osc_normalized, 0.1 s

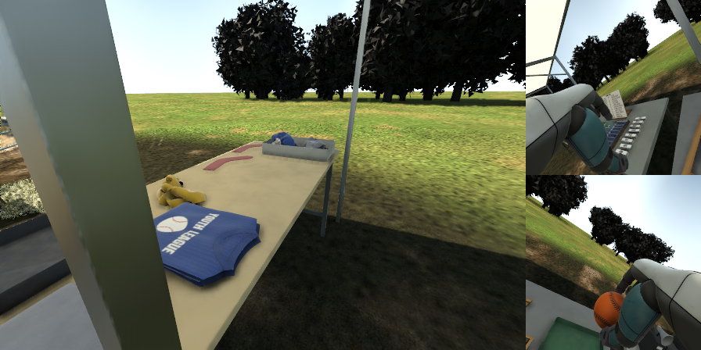R 637 -440 412, 46 -21 -86, 78 -37 50, 45, tips 21 13 153, 21 101 155, 9 56 79. L 639 444 409, 45 22 -87, -79 -37 -50, 50, tips 21 -10 153, 21 -106 154, 9 -54 93. Base. Camera 2147 1828 437, -16 92 -36, 99 16 -1

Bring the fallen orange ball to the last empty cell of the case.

[0.000, 0.000, 0.000, 0.000, 0.000, 0.000, 0.50, 0.000, 0.000, 0.000, 0.000, 0.000, 0.000, 0.000, 0.000, 0.000, 0.000, 0.000, 0.000, 0.000, 0.000, 0.000, 0.16, 0.000, 0.000, 0.000, 0.000, 0.000, 0.000, 0.000, 0.000, 0.000, 0.092, -0.015, 0.007]
